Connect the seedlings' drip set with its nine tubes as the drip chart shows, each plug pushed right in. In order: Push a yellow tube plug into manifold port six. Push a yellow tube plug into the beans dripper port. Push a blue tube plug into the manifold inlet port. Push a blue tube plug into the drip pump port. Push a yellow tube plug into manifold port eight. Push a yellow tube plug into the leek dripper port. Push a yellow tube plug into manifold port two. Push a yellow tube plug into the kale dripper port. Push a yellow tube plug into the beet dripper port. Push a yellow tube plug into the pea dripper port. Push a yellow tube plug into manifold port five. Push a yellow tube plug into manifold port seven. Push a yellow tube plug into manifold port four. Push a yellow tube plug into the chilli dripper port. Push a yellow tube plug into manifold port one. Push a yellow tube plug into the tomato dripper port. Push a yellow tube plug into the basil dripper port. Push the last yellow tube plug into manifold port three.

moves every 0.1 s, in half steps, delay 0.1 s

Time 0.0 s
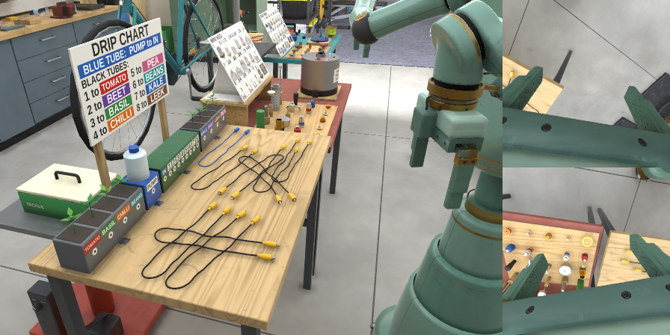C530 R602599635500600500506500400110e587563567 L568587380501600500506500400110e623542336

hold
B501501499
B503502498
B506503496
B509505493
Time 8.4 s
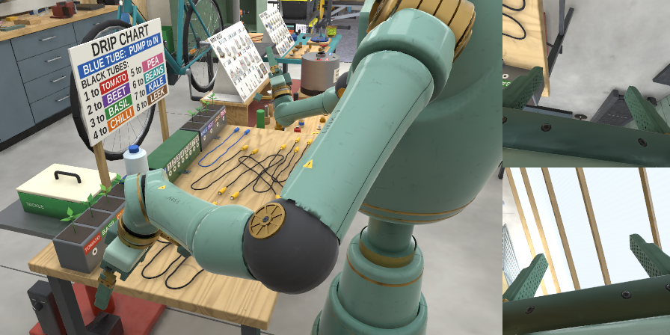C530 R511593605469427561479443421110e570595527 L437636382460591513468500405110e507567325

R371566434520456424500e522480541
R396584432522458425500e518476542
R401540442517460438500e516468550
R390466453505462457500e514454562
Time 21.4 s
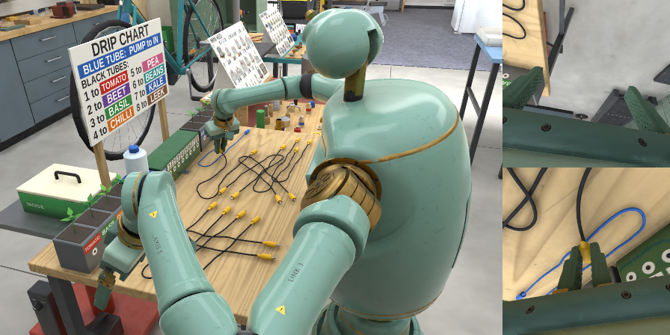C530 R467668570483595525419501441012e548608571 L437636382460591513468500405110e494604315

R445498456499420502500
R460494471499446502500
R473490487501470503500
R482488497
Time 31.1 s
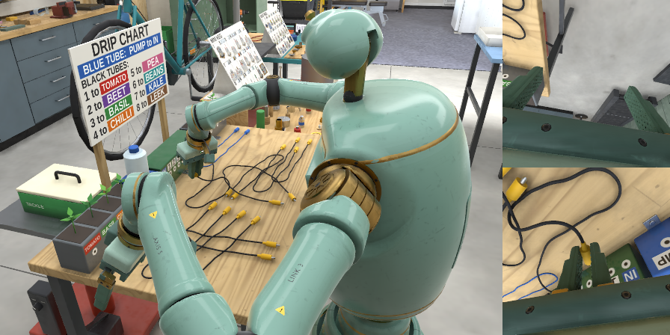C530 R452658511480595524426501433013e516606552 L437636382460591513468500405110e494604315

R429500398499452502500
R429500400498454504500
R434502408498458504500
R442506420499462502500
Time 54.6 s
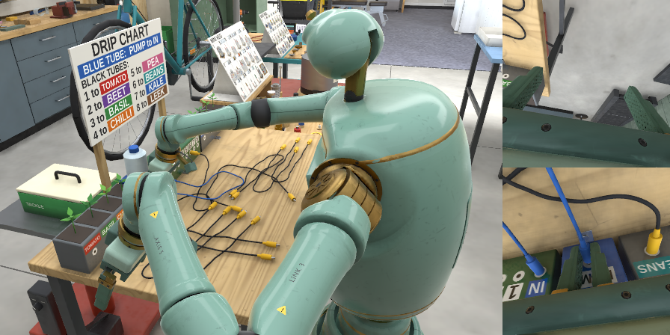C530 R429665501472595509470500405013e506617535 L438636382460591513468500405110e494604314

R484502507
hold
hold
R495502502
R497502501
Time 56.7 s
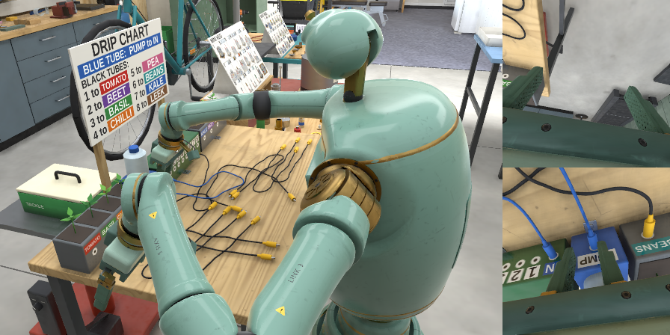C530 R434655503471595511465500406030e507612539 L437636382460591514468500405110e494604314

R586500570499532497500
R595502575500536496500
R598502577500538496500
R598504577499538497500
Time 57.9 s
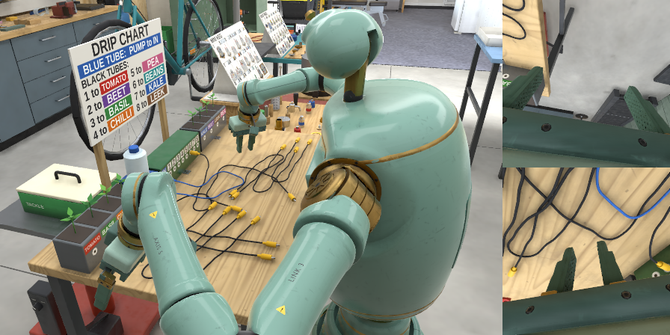C530 R494656552489597523408499462030e561603575 L437636382460591514468500405110e494604314

R597504579499538497500
R597502579499538497500
R596502576498538499500
R595502575498538499500
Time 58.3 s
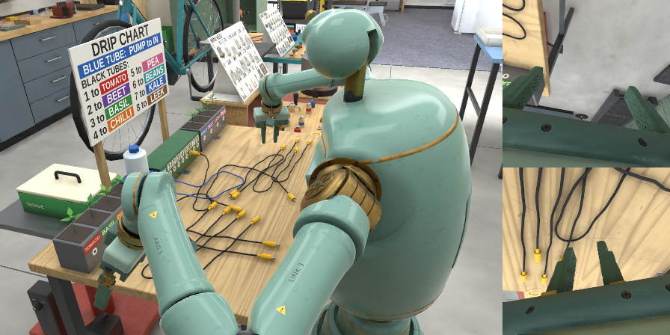C530 R516657569497597524401499489030e585599574 L437636382460591514468500405110e494604314

R596502576498538499500
R595502575498538499500e577488469
R595502575498536499500
R590502571498534499500
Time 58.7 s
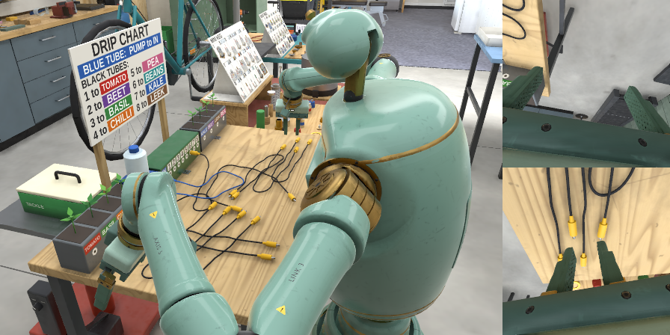C530 R537658586504598522402500518030e605595568 L437636382460591514468500405110e494604314

R582502564498532499500
R562506549500524500500
R538514529500514500500
R516518513500506500500
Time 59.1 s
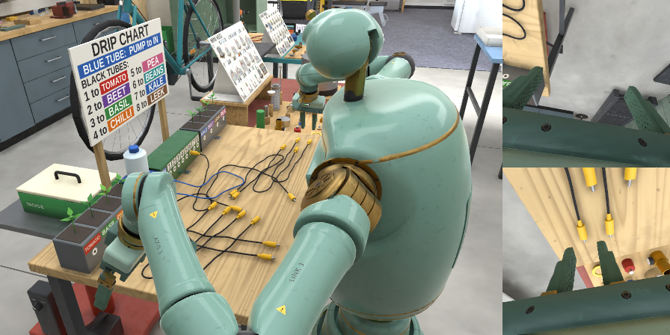C530 R552659598508598519408500538030e615593562 L437636382460591514468500405110e494604314

R505516504
R500512500
hold
hold
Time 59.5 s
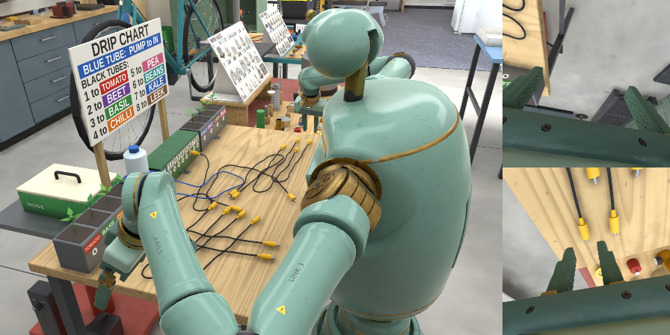C530 R554662599508598519408500540030e615593562 L437636382460591513468500405110e494604314

hold
R501502498
R500510496e500508500
R500524494e497510501
R500538496e494508504
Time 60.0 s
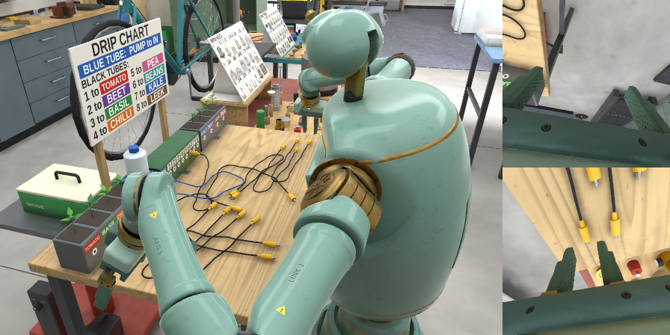C530 R553664599508598519408500540030e615593562 L437636382460591513468500405110e494604315

R501544498
R500540500
R500528500
R500514500
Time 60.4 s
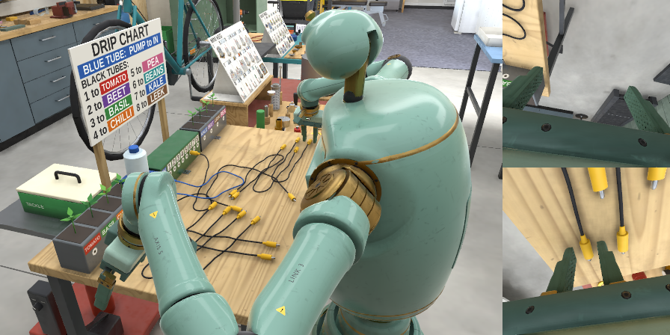C530 R553673598508598519408500540030e613595563 L437636382460591513468500405110e494604314

hold
R503500499500500500470
hold
hold
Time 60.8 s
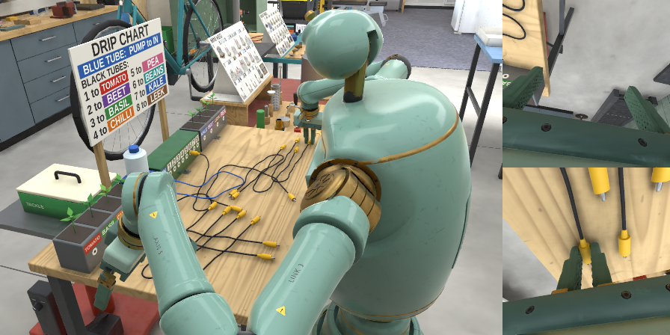C530 R554674598508598519408500540013e613595563 L437636382460591513468500405110e494604314

hold
R500498500
R500488500
R498474499
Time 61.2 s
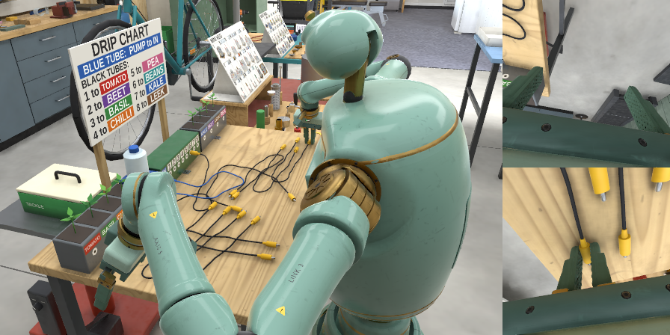C530 R553674598508598519408500540013e613595563 L437636382460591513468500405110e494604314

R494448498500496500500
R483426495500490500500e506498496
R451430487501476498500e487504510
R420448480501460498500e454508527
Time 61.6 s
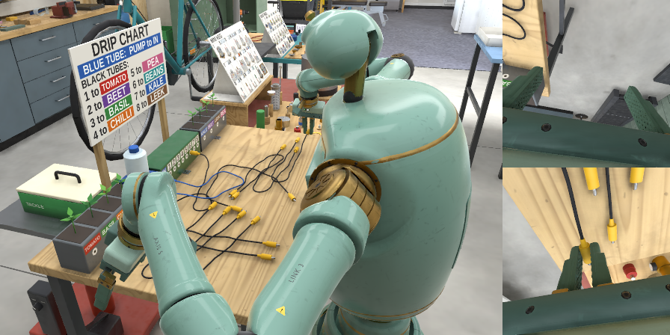C530 R550662597507598520406499534013e614594562 L437636382460591513468500405110e494604314

R394472474501446498500
R381492469500438500500
R377500467502438501500
R377500467501438503500
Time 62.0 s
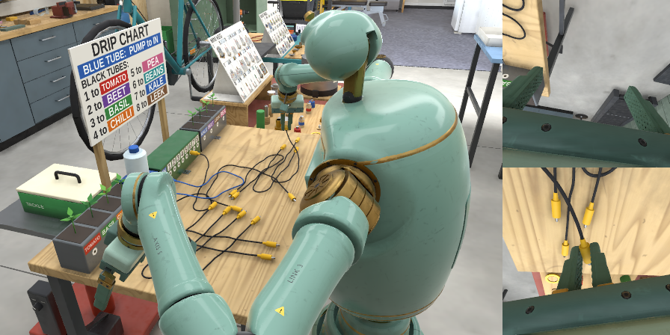C530 R526657591499598521400501493013e601596569 L437636382460591513468500405110e494604315

R377500467501438503500
R377500467501436503500
R377500467501436503500e405508511
R377498469501438503500
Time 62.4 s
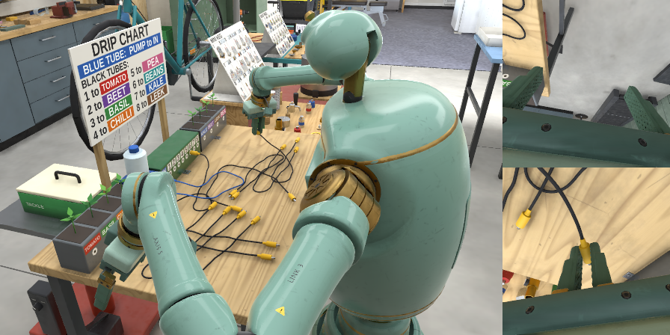C530 R499657584489598519415500447013e581600575 L437636382460591513468500405110e494604315

R377496469501438503500
R381502469501438503500
R387504471501442503500
R398510475501450503500
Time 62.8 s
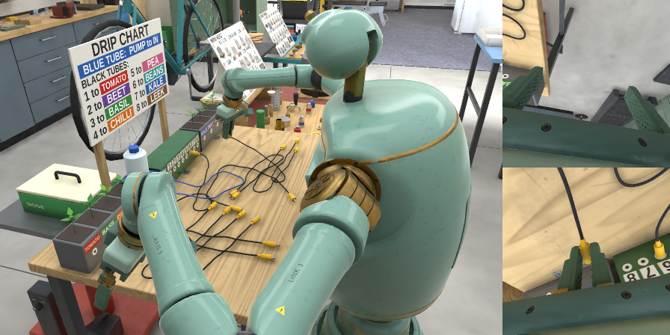C530 R473657577482598511448500414013e558602574 L437636382460591513468500405110e494604315

R426526485501466503500
R454540496501482503500
R477534504501492503500
R492522503501498503500
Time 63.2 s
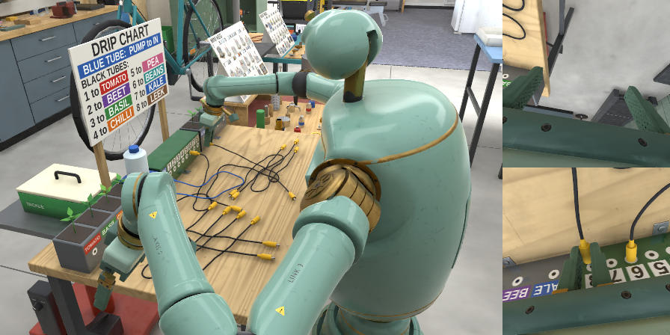C530 R458663574479598507469500405013e543607570 L437636382460591513468500405110e494604314

R499510502
hold
hold
hold
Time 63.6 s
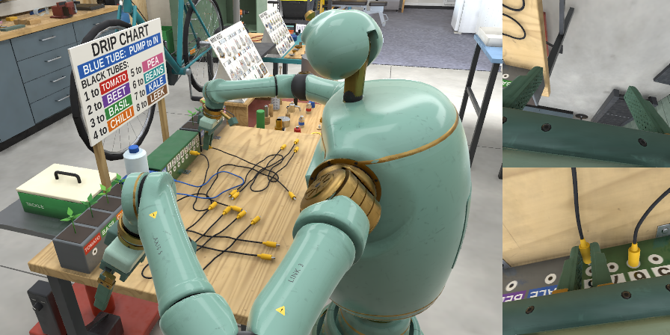C530 R457666575478597507469500405013e542608569 L437636382460591513468500405110e494604314

hold
R499498502
R497496503499498497500
R493496501
R490498503499500497500
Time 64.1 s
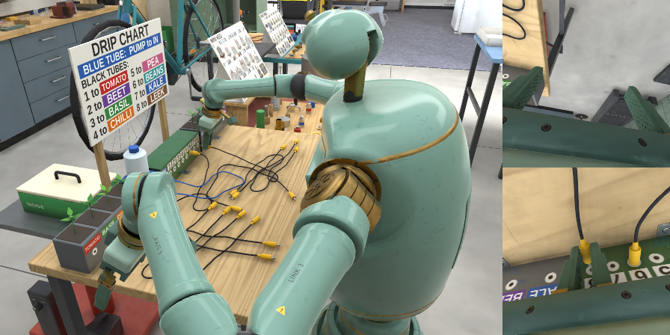C530 R457665575479598506470500405013e541608569 L437636382460591513468500405110e494604314

R490498504501500498500
R487498505
R483498504
R483498506
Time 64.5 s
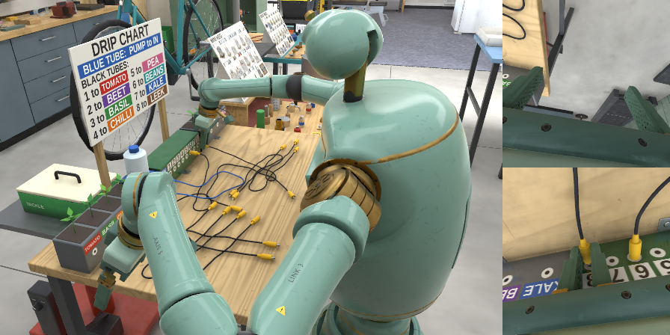C530 R454665576480598506470500404013e538608567 L437636382460591513468500405110e494604314

R482500508
R484502507
hold
hold
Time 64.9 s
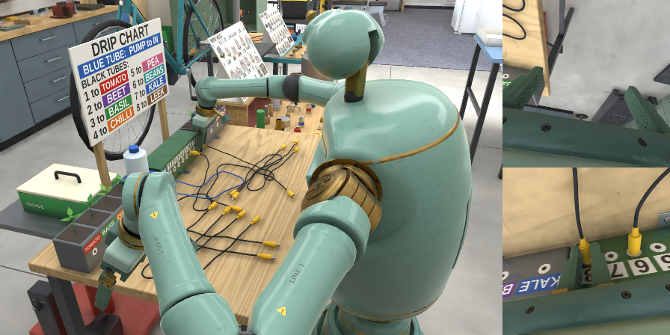C530 R452665576481598506470500404013e535608566 L438636382460591514468500405110e494604315

R494502504
R497502503
R500502500
R502502501
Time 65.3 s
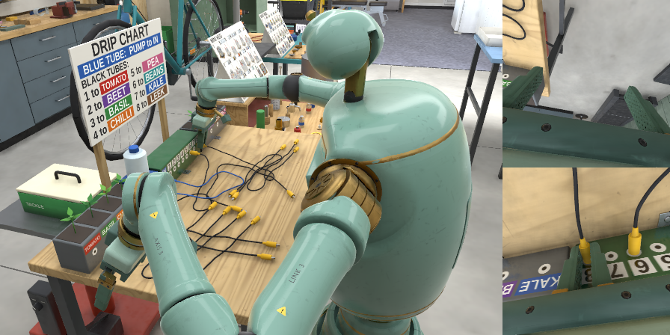C530 R452665576481598506470500405013e535608566 L437636382460591514468500405110e494604314

R503500499
hold
hold
hold
R502500501500500500510
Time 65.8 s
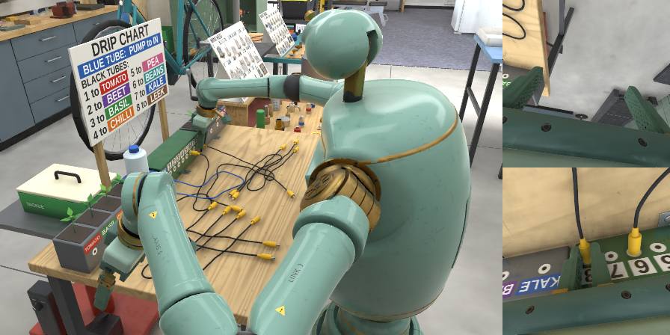C530 R452665576480598507470501405013e536608566 L437636382460591513468500405110e494604314

R502500501500500500508
hold
hold
R503494499
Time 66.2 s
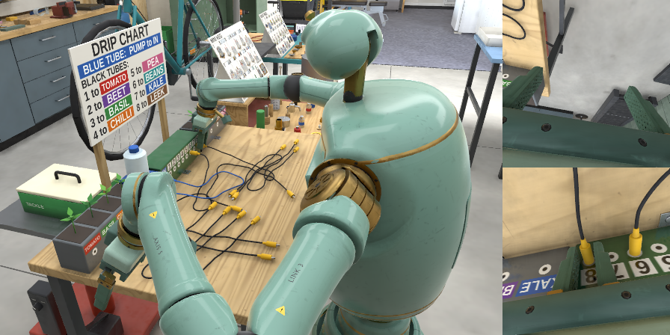C530 R453665576480598507470501405021e536608566 L437636382460591513468500405110e494604314

R505484498
R509466499
R516448498500504500500
R535450504499516502509
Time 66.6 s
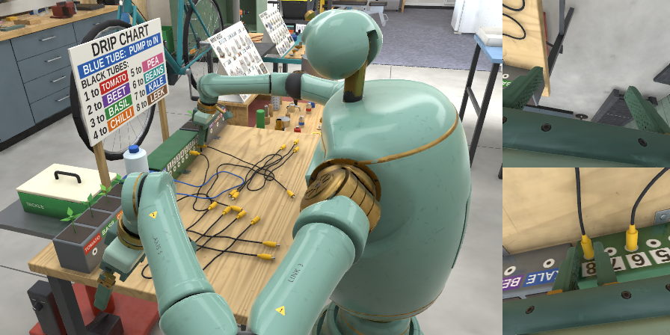C530 R454660576480598507470501405021e537607567 L437636382460591513468500405110e494604314

R561470514500532504500
R588490523502546505500
R607500529502556505500
R616504532503564503500
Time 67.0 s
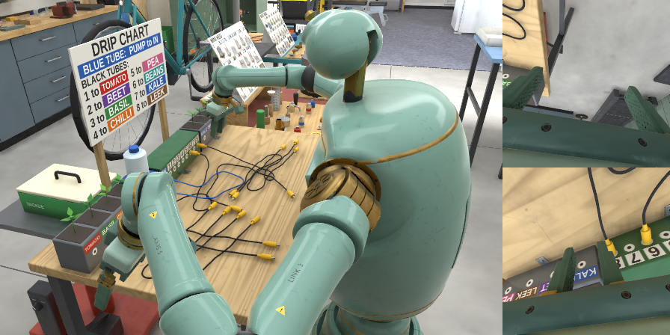C530 R469654580479597514445500417030e551603573 L437636383460591514468500405110e494604315

R618504533505566504500
R618506533506566502500
R618506533506566502500
R620506534506566502500
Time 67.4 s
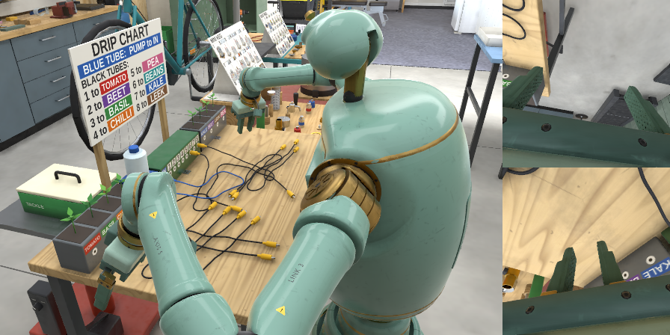C530 R495655587486595527412500453030e573601575 L437636382460591514468500405110e494604314

R621506532506566500500
R621506532509566499500
R618506533509566499500
R613504531507562499500
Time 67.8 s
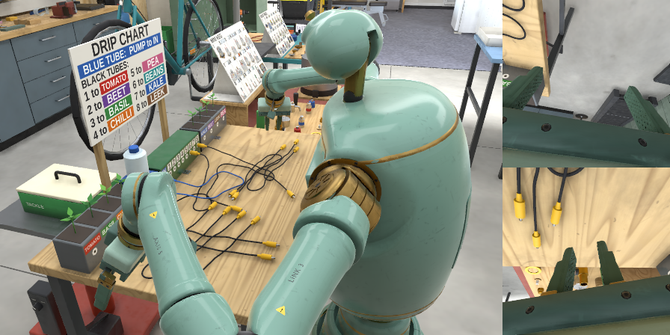C530 R521657594500593537400499501030e591598573 L437636382460591514468500405110e494604314

R602506526505556498500e552494483
R576510520503542497500
R544520514503524497500
R521524506502512496500
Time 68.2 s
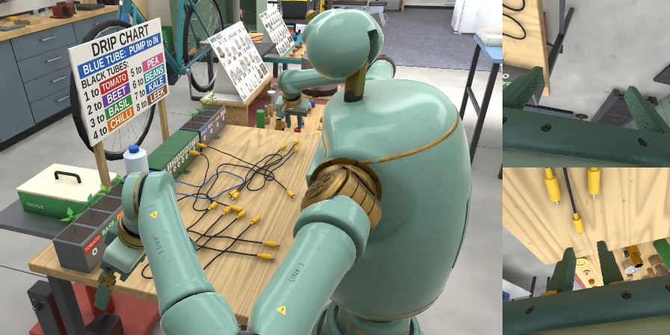C530 R539659599514592537407500536030e602596569 L437636382460591514468500405110e494604314

R508518501501504498500
R502510501
hold
hold
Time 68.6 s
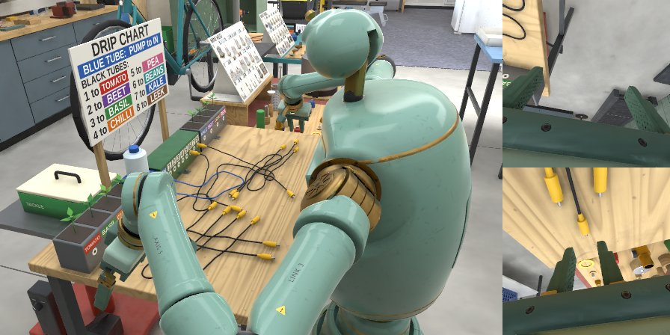C530 R541662600516591538408500539030e603596569 L437636382460591513468500405110e494604314

R501500498
hold
R501502498
R499506497
R499516497
R499530497
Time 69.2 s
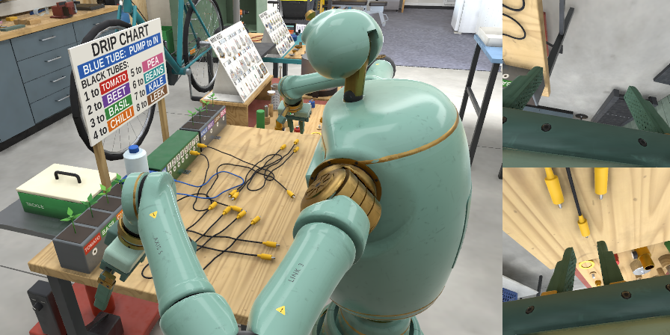C530 R541663599516591538408500539030e602596569 L437636382460591513468500405110e494604314

R501540498
R500542500
R500534500
R501520498
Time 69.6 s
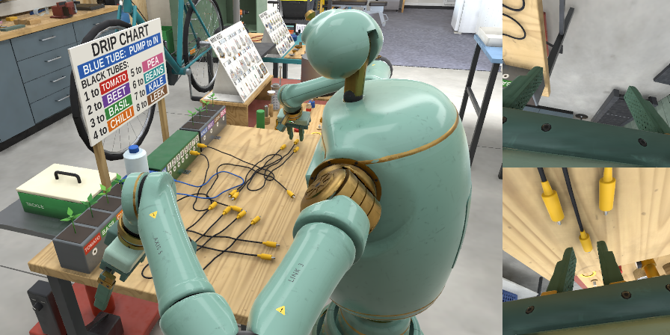C530 R541671599516591538408500539030e600597570 L437636382460591513468500405110e494604314

R501508498
hold
R500500500499500502470
hold
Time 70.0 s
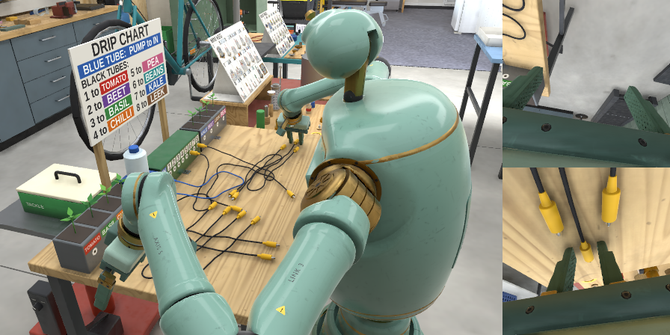C530 R541674599516591538408500539030e599597570 L437636382460591513468500405110e494604314

hold
hold
R500494500
R502482501
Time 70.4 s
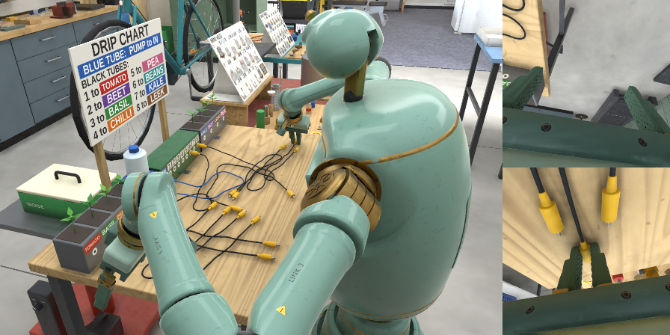C530 R541674599516591537408500539013e599597570 L437636382460591513468500405110e494604314

R497474501500498500500
R490468503501494498500
R468474511501476498500
R435488521500452500500
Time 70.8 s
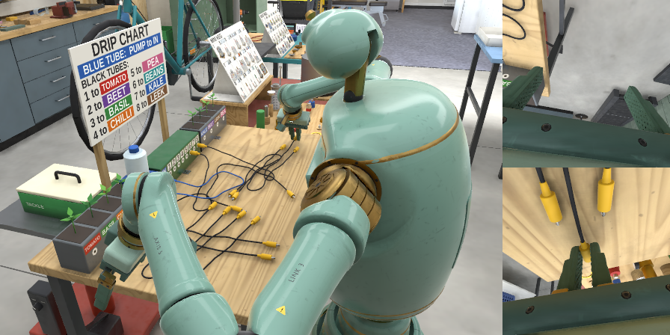C530 R540669599515591538407500537013e600597570 L437636382460591513468500405110e494604314

R407496531502434501500
R388498536502420501500
R379498537501412503500
R376496538501410503500
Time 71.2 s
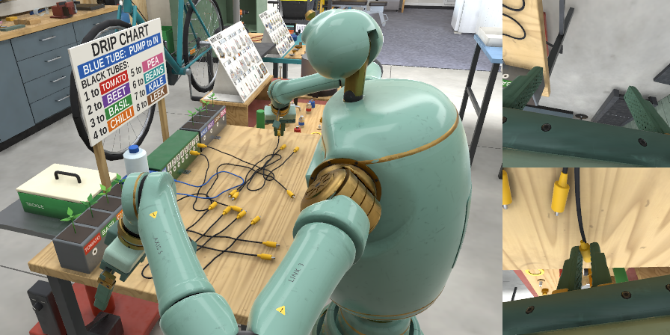C530 R521668606497591541400501491013e592599573 L437636382460591513468500405110e494604314

R376496538503410503500
R376498538503410503500e418510510
R383498538503414503500
R392494536503422503500
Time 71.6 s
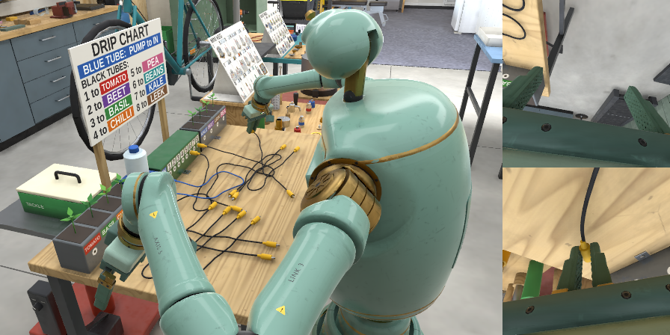C530 R494668614472592529429500430013e577602575 L437636382460591513468500405110e494604314

R415496528501440503500
R441492517501464503500
R466488510501482503500
R483488506
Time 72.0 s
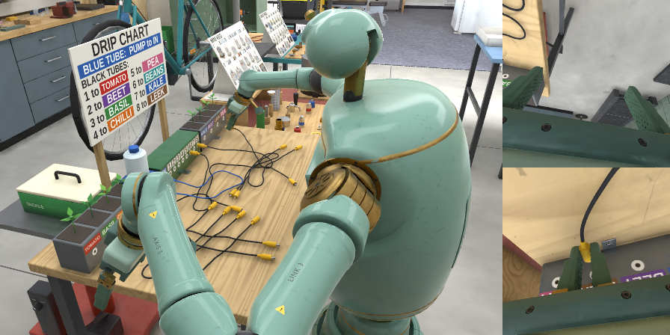C530 R475667620461591513467500406013e557605574 L437637382460591513468500405110e494604314

R492492503
hold
hold
hold
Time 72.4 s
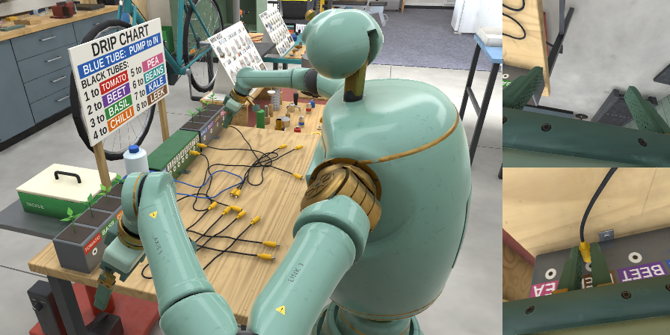C530 R472665621460591513469500405013e554605573 L437636382460591513468500405110e494604314

R500498500501500498500
R497498501501498498500
R493498501499498497500
R491498501499498497500
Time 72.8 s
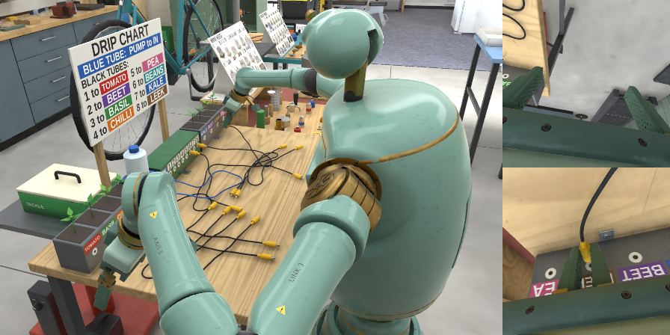C530 R472665621461591513470500405013e553605573 L437636382460591513468500405110e494604314

R490498503
R488498504
R484498507
R482500508
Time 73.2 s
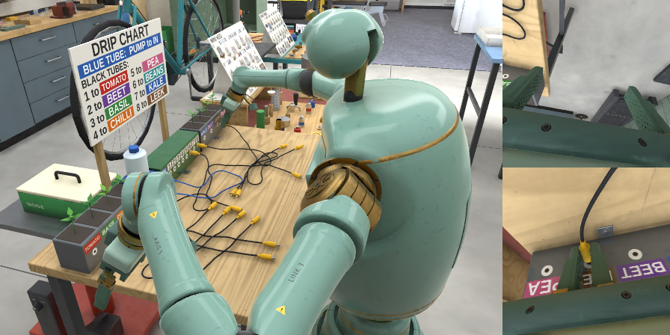C530 R470665622462592512471500404013e548606572 L437636382460591513468500405110e494604314

R482500508
R484502507
R487502505
hold
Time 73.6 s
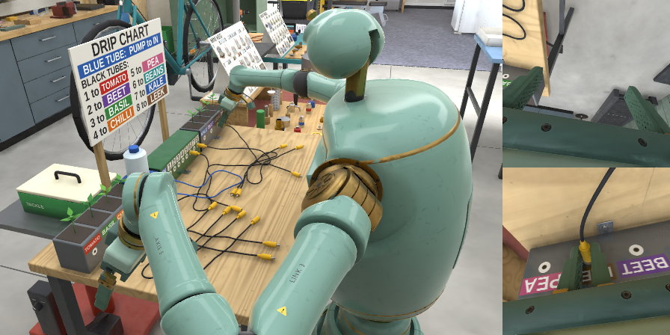C530 R467664622462592511471500404013e543606570 L438636382460591514468500405110e494604314

R497502503
R499502502
R502502501
R503500499
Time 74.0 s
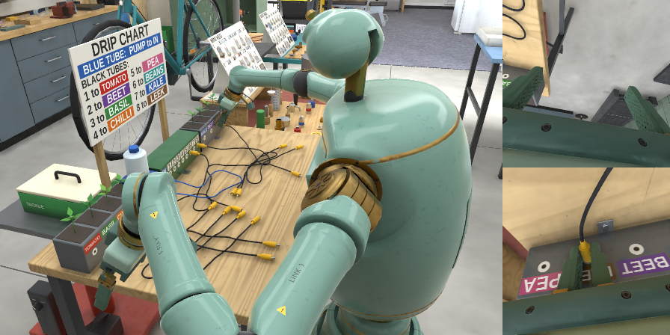C530 R467664622462592512471500404013e544606570 L437636382460591514468500405110e494604314

R503500499
hold
hold
R503500499500500500510
R503500499500500500508
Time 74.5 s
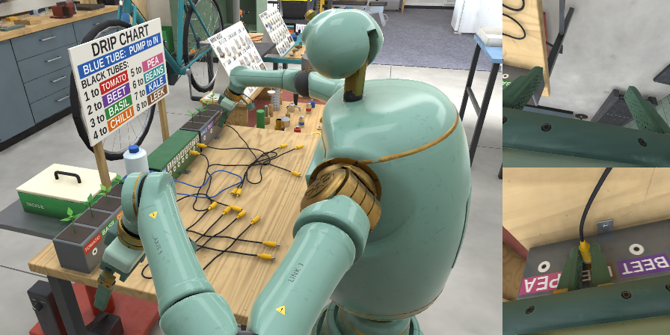C530 R467665622461591512471500404013e545606570 L437636382460591513468500405110e494604314

hold
hold
R503492499
R504482500
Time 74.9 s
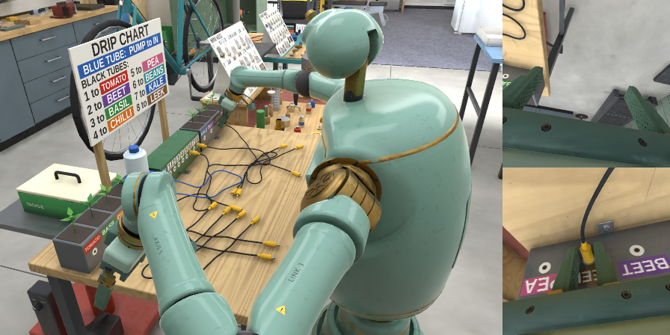C530 R468665622461591512470500404021e546606571 L437636382460591513468500405110e494604314

R507464494500498500500
R511446485500496500500
R513448462498486499509
R515470433499472497500
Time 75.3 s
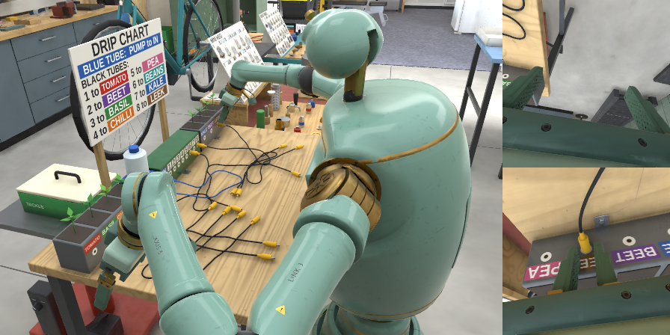C530 R469657621461591512472500404021e550603572 L437636382460591513468500405110e494604314

R515490405500460496500e558488511
R515500383499452497500e555490509
R517502373499448497500
R517504373500446496500
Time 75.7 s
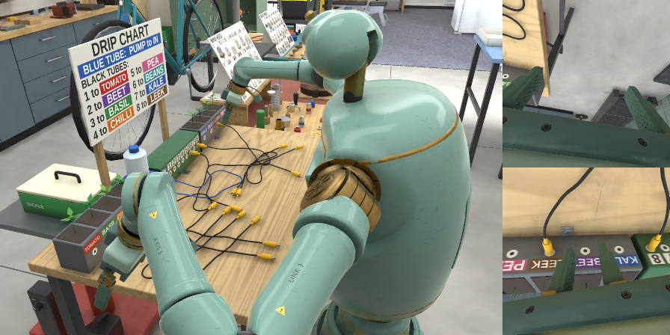C530 R472654601461592501499501400030e562600575 L437637382460591513468500405110e494604314

R517506373498446495500
R516506371498446495500
R518504371500446496500
R518504371500446496500
